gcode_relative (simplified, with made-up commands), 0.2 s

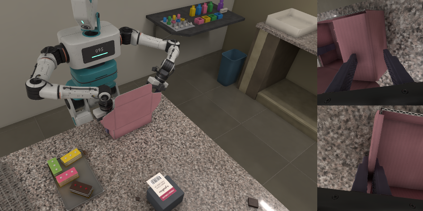R 473 -147 20, 1 0 -100, 2 100 0, 9. L 475 95 86, -1 -55 -84, 2 84 -55, 60. Base. Camera 1323 -550 1044, -56 49 -67, 62 78 6

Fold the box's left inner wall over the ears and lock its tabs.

T1 G91 G1 X0.0 Y0.0 Z0.0 A0.0 B0.0 C0.0 S0.0
T2 G91 G1 X-0.7 Y-10.4 Z-11.1 A6.0 B-0.1 C0.1 S59.8
